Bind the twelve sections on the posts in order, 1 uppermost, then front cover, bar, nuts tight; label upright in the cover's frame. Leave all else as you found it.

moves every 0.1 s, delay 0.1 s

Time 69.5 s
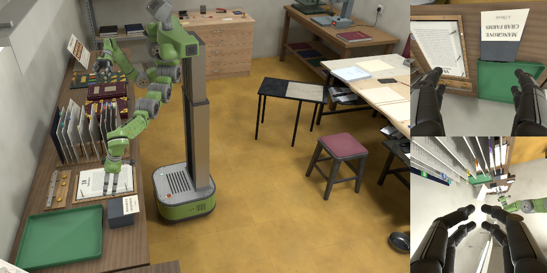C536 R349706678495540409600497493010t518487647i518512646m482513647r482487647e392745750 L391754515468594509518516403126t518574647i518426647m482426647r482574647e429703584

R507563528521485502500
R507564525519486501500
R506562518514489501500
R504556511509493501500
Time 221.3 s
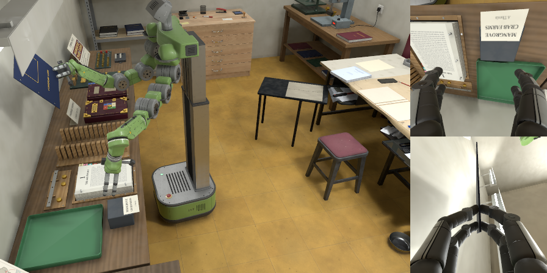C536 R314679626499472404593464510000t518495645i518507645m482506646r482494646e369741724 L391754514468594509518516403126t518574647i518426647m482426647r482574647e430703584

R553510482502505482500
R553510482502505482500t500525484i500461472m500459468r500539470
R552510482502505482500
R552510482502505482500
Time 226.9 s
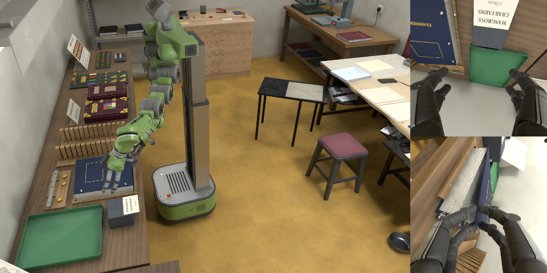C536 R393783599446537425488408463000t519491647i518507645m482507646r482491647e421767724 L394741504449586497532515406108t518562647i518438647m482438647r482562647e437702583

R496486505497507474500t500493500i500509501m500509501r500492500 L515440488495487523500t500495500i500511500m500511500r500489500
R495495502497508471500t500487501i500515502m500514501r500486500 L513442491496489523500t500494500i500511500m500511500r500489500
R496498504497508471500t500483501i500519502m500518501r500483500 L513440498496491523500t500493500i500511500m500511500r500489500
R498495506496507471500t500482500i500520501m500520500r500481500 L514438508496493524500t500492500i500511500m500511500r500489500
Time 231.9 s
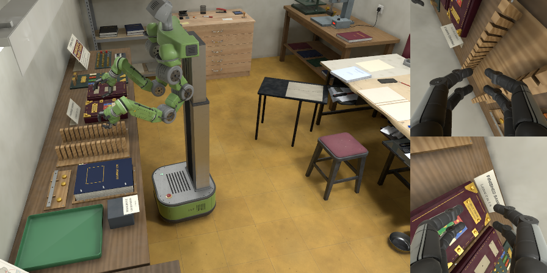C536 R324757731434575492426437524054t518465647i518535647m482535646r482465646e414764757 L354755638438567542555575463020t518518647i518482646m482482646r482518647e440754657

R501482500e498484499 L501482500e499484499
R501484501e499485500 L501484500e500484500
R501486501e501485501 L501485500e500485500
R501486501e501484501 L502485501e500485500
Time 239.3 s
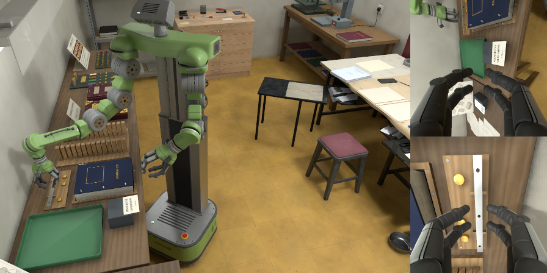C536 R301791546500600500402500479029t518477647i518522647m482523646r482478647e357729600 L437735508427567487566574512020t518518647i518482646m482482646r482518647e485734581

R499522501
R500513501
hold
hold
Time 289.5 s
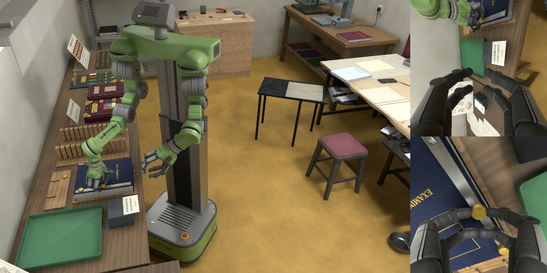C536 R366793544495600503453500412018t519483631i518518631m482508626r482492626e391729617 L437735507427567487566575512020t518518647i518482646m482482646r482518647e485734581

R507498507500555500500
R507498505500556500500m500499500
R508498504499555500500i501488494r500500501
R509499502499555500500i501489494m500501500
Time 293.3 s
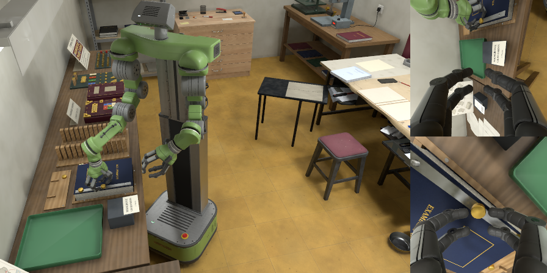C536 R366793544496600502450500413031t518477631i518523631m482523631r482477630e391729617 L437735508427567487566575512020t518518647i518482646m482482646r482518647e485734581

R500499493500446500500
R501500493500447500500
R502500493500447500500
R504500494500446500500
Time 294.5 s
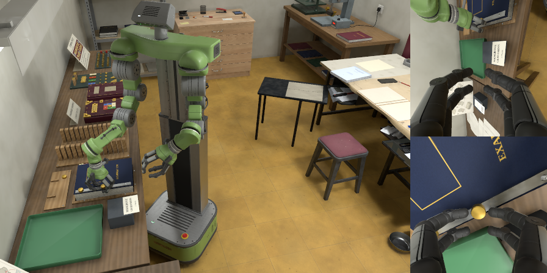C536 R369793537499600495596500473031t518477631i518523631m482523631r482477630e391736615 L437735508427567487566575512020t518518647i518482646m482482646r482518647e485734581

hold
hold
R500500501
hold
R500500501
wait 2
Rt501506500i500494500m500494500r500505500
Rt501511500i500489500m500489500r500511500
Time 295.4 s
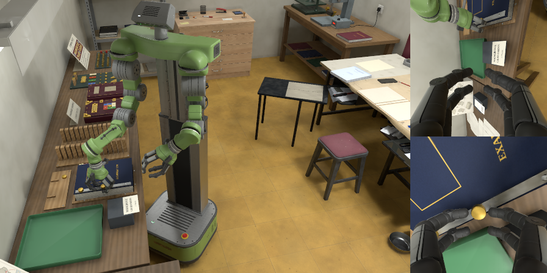C536 R369793538499600495596500473028t518478631i518522631m482522631r482478630e391736615 L437735508427567487566575512020t518518647i518482646m482482646r482518647e485734581

Rt500504498i500493497m500493497r500507497
Rt500508494i500485491m500486491r500514492
Rt500515489i500476483m500480485r500520485
Rt500516490i500475483m500481487r500519487
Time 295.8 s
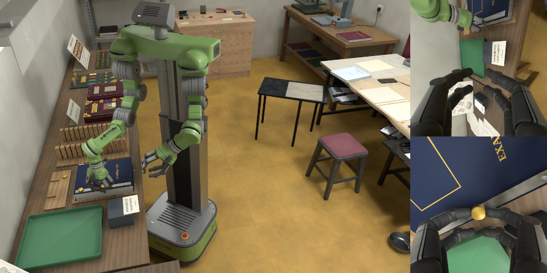C536 R369793538499600495596500473020t519482630i518518630m482510625r482490625e391736615 L437735508427567487566575512020t518518647i518482646m482482646r482518647e485734581

R499499501500508500500t500519489i500472482m500486493r500515492
R497499503500523500500t500519489m500486494r500515493
R496499504499537500500i500471481m500486493
R495499506500547500500i500472481
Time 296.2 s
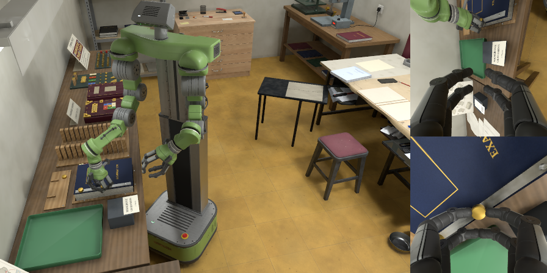C536 R368793538498600495588500453019t520483630i518518630m482506625r482494625e391735615 L437735508427567487566575512020t518518647i518482646m482482646r482518647e485734581

R496500508500553500500t499518490i500473483m500487492r500513491
R497500509500555500500t498516490i500475484m500488492r500512492
R498500509500555500500t498515491i500476485m500490493r500510493
R499500509500554500500i500477487m500491495r500509494
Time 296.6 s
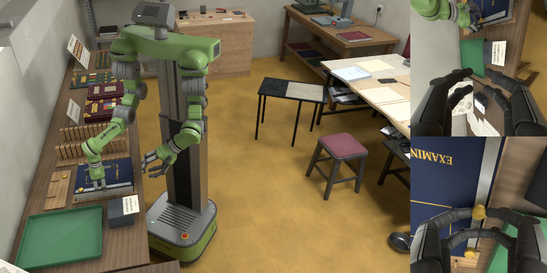C536 R366793541495600498532500405019t518483631i518518630m482506625r482494626e391732616 L437735508427567487566575512020t518518647i518482646m482482646r482518647e485734581

R500499509500554500500t501514492i500478488m500492495r500508495
R502499510500555500500t502513492i500479488m500493495r500507495
R503500509500555500500t501512493i500480489m500494497r500506496
R505500508500554500500i500481490m500495498r500505497
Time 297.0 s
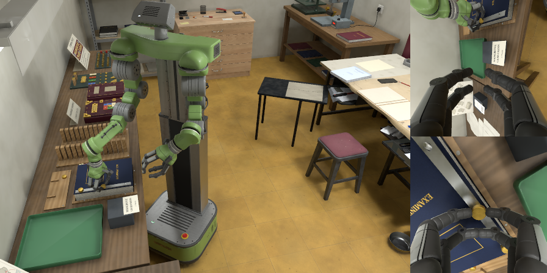C536 R367793544495600502447500415019t519483631i518518631m482506625r482494626e391728617 L437735507427567487566574512020t518518647i518482646m482482646r482518647e485734581

R507500507500555500500t500510494i500482491m500496498r500504498
R508500506500555499500i500483491m500497498r500503498
R509500505500554499500t500509495i500484492m500498499
R509500503500554500500r500502498
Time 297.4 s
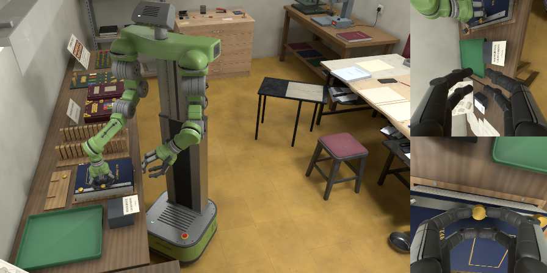C536 R369793546498600505405500468019t519484630i518519631m482506626r482494626e392724617 L437735507427567487566575512020t518518647i518482646m482482646r482518647e485734581

R509500501500555500500i500485492m500499499
R509500500500555500500t500508495
R508499499500550500500
R507499498500544500500
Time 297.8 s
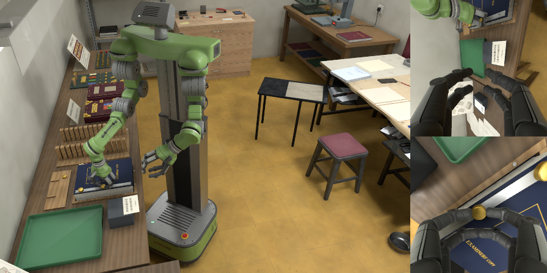C536 R372793546502600505411499545019t518483631i518518631m482506625r482493626e392721617 L437735507427567487566575512020t518518647i518482646m482482646r482518647e485734581

R505499498499532499500t500509495i500483491m500497499r500503498
R503499500499515499500
R502499501499504500500
hold
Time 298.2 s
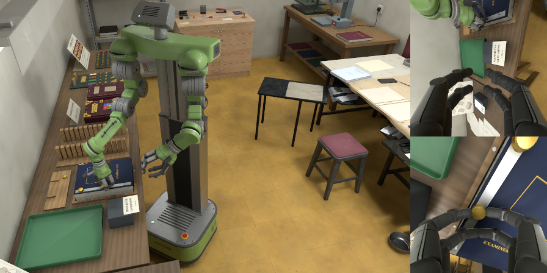C536 R374793545504600503433500574019t518483631i518518631m482506625r482493626e392721617 L437735508427567487566574512020t518518647i518482646m482482646r482518647e485734581

hold
R501495502500493500500t500505497i500491496m500498499r500502499
R498489504500488500500t500499500i500499500m500499500r500501500
R487481509500489500500i500501500m500501500r500499500
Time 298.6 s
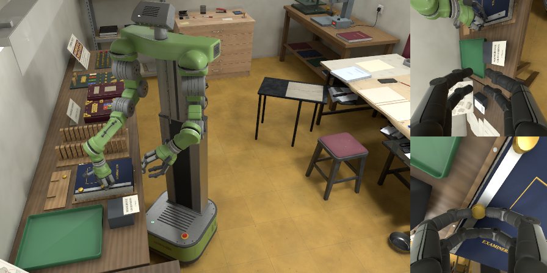C536 R373792545504600504429500571019t518483631i518518631m482506625r482493626e392721617 L437735507427567487566574512020t518518647i518482646m482482646r482518647e485734581

R474477515500492500500t500498500i500503500m500502500r500498500
R459482521500489500500t500495500i500507500m500510502r500491502
R448490525500484500500t500492501i500510500m500516504r500485503
R443496528500479500500i500506500m500515504r500486504
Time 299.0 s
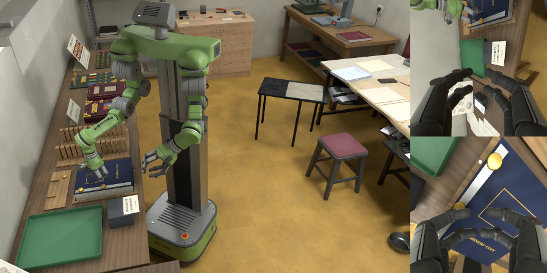C536 R358784553503600504417500556029t518478631i518523631m482514628r482485628e389722620 L437735508427567487565575512020t518518647i518482646m482482646r482518647e485734581

R441498529500476501500t500497500i500502500
R441499530500475501500m500505501r500495501
R441500530500475501500
R441503530501475501500
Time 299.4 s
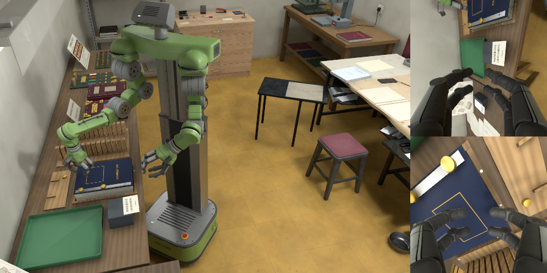C536 R337784564502600504404501529035t518475631i518526631m482524630r482476630e385724621 L437735508427567487566575512020t518518647i518482646m482482646r482518647e485734581

R443507529501476501500
R449513525500478501500
R457518521500482501500
R468519515500486501500
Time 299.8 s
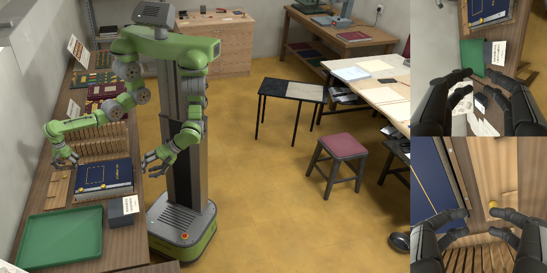C536 R314788575501600505400501496035t518475631i518525631m482525630r482475630e375727620 L437735508427567487566575512020t518518647i518482646m482482646r482518647e485734581

R479516510500491502500
R490509506500495502500
R497503502
R500499500
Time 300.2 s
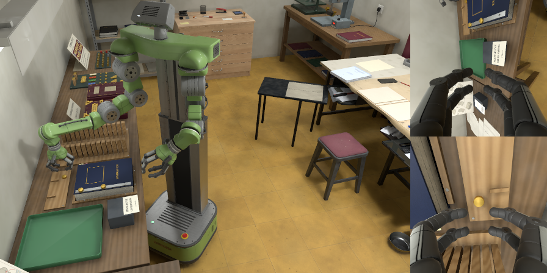C536 R306794579500600505401500485035t518475631i518525631m482525630r482475630e370730619 L437735508427567487566574512020t518518647i518482646m482482646r482518647e485734581

hold
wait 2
R501499500
hold
R501499500
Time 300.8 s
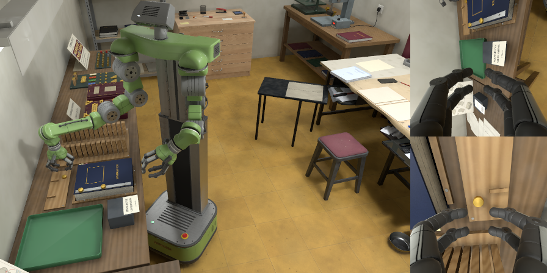C536 R306793578499600505401500485035t518475631i518525631m482525630r482475630e370730619 L437735508427567487566574512020t518518647i518482646m482482646r482518647e485734581

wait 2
R501509500
R501518500
R500523501
R500521501
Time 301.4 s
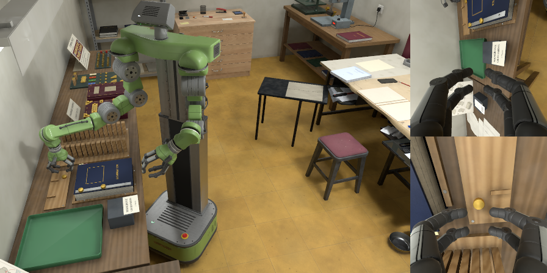C536 R306797578499600505401500485035t518475631i518525631m482525630r482475630e370731619 L437735508427567487566574512020t518518647i518482646m482482646r482518647e485734581

R501518501
R501514501
R501508501
R501503501
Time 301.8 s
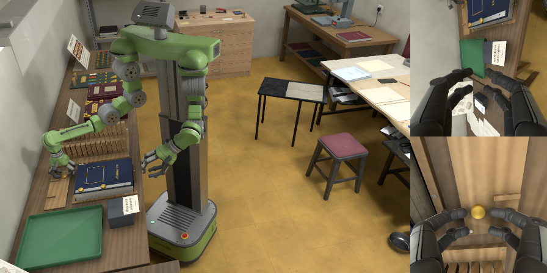C536 R306805578499600505401500485035t518475631i518525631m482525630r482475630e370734619 L437735508427567487566574512020t518518647i518482646m482482646r482518647e485734581

hold
hold
R501501501500500499500t500504500i500497500m500498500r500502500
Rt500510500i500492500m500492500r500508500
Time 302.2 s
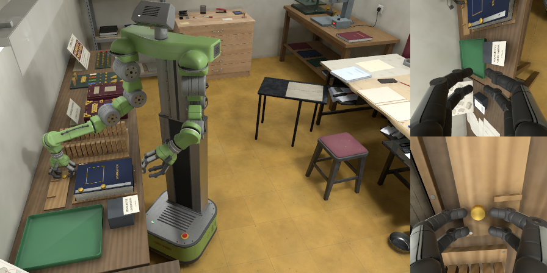C536 R306806578499600505401500485034t518475630i518525630m482525630r482475630e370734619 L437735508427567487566575512020t518518647i518482646m482482646r482518647e485734581

Rt500509500i500491500m500491500r500509500
Rt500501499i500498499m500498499r500502499
Rt500501498i500496498m500497498r500503498
Rt500502497i500494496m500496497r500504497
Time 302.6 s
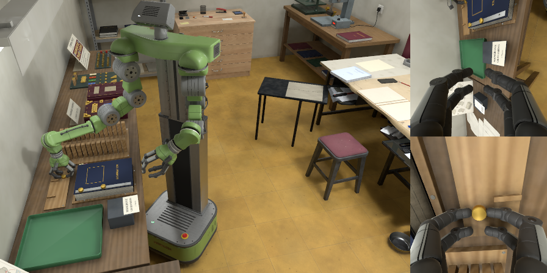C536 R306806578500600505401500485022t518481630i518520630m482518630r482482630e369734619 L437735508427567487566574512020t518518647i518482646m482482646r482518647e485734581

R501499501i500494498
R501491500t500505499i500493498m500495499r500505499
R502481499500497501500i500495499m500498500r500502500
R508470497500485501500t500503500i500497500m500501501r500499501
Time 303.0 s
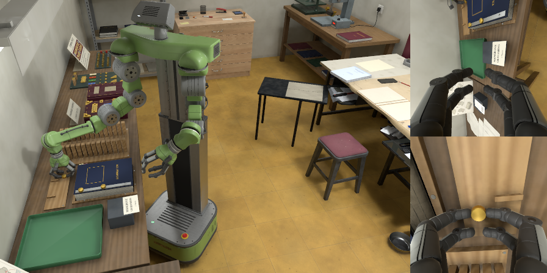C536 R306805578500600505401501485020t518482629i518518629m482514627r482486627e369734619 L437735508427567487566574512020t518518647i518482646m482482646r482518647e485734581

R516463494500471500500t500502500i500497500m500503502r500497502
R523460491500459500500i500496499
R527462488500451500500t500503499i500495498m500500501r500500501
R530473486501447499500i500494497m500499499r500502499
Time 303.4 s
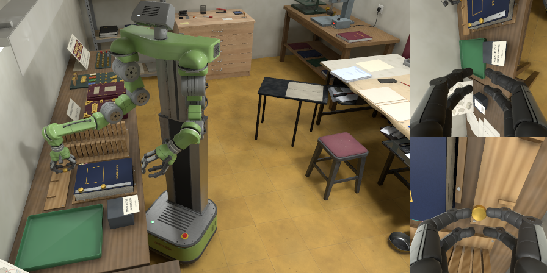C536 R312791576497600504413499450021t518482630i518519631m482515629r482485629e375731621 L437735508427567487566574512020t518518647i518482646m482482646r482518647e485734581

R532485485501445499500t500504498m500498499
R534495484501445499500t500505497i500493496m500497498r500503498
R535499484500445499500i500492496
R536500485500445499500i500492497m500498499r500502499
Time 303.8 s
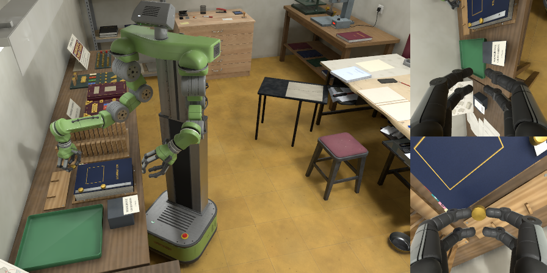C536 R324784569495600502472500404020t518483630i518519630m482513628r482487628e382732622 L437735508427567487566574512020t518518647i518482646m482482646r482518647e485734581

R536499486500446500500t500507498i500491497m500497500r500503500
R537499486500446500500
R538500486500446499500
R540500487500446499500
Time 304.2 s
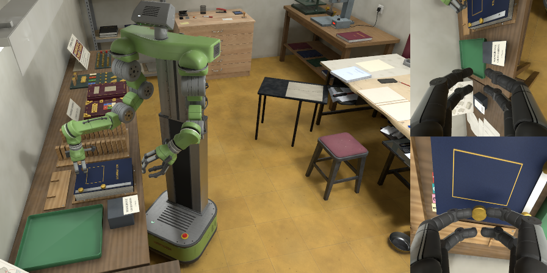C536 R339784562494600498549501413019t518484631i518519631m482510627r482490627e388735625 L437735508427567487566574512020t518518647i518482646m482482646r482518647e485734581

R541499488500446499500t500505497i500489495
R542500489500446499500
R541500490500446499500
R541499492500446500500
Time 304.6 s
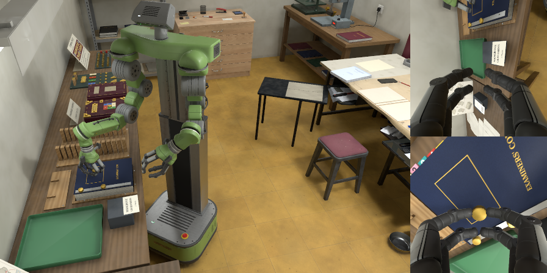C536 R357784557498600495596500473019t518484631i518519631m482510627r482491627e392737627 L437735508427567487566574512020t518518647i518482646m482482646r482518647e485734581

R541500493500446500500
R542500495500446499500
R541500496500446499500
R540500497500446499500
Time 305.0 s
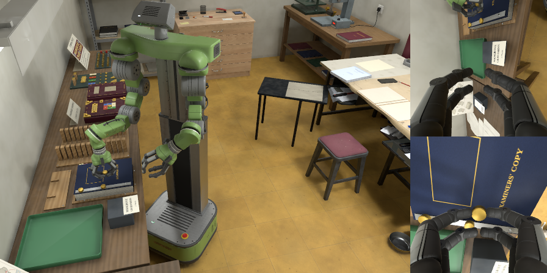C536 R376784553502600496582500557019t518483630i518519631m482510627r482491627e395740628 L437735508427567487566574512020t518518647i518482646m482482646r482518647e485734581

R539501497500446499500
R539504498500446499500
R537507499500447500500
R533508499500451500500
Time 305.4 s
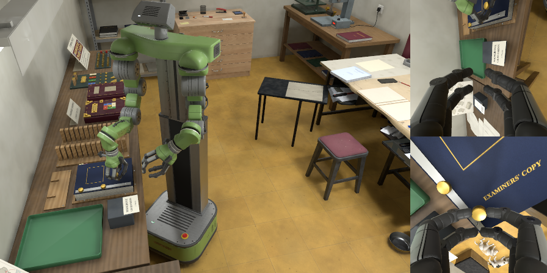C536 R393785552505600499518500598019t518483630i518519631m482510627r482491627e397743626 L437735508427567487566574512020t518518647i518482646m482482646r482518647e485734581

R528509500500456499500
R522508500500465499500
R515506501500475499500
R508503501500487500500
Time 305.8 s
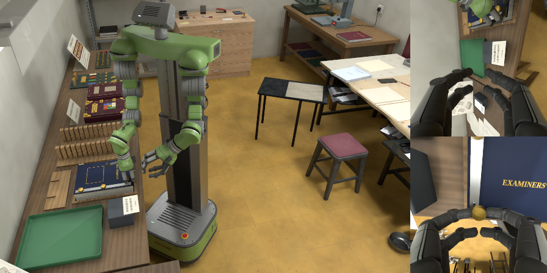C536 R403789551504600502465500594019t518483630i518519631m482510627r482491627e398745625 L437735507427567487566575512020t518518647i518482646m482482646r482518647e485734581

Rt500505498i500491496m500501500r500499500e500509499
Rt500503499i500494497m500504501r500496501
R499499501499500499500m500504502r500495502
hold
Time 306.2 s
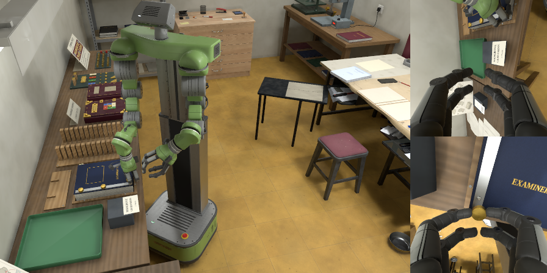C536 R405790551504600503454500589019t518483631i518519631m482511628r482490628e399746624 L437735508427567487566575512020t518518647i518482646m482482646r482518647e485734581

Rr500498501
hold
hold
hold
hold
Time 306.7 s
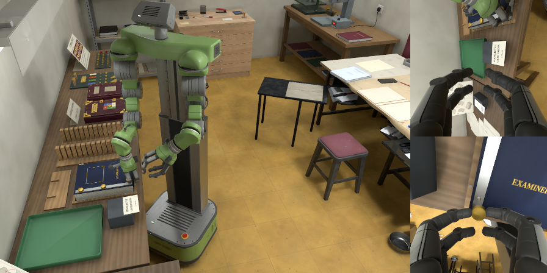C536 R405790551505600502454500589020t518483631i518519631m482513629r482486629e398747624 L437735508427567487566575512020t518518647i518482646m482482646r482518647e485734581

R500499502
hold
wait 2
R494500497
R488501494
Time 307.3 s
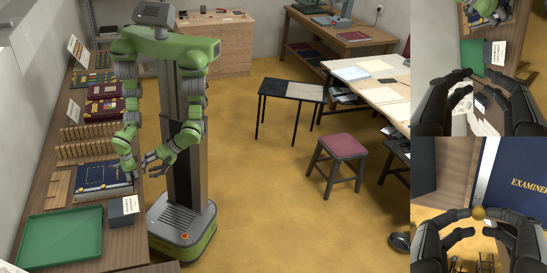C536 R405789552505600502454500589020t518483631i518519631m482513629r482486629e398746625 L437735508427567487566575512020t518518647i518482646m482482646r482518647e485734581

R488503495
R493504497
R497504499
R499504501
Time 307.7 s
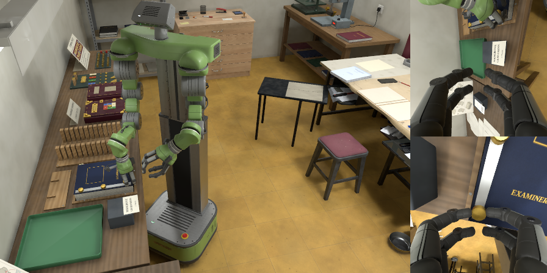C536 R401791549505600502454500589020t518483631i518519631m482513629r482486629e398747623 L437735507427567487566575512020t518518647i518482646m482482646r482518647e485734581

R500505502
R500505501
hold
hold
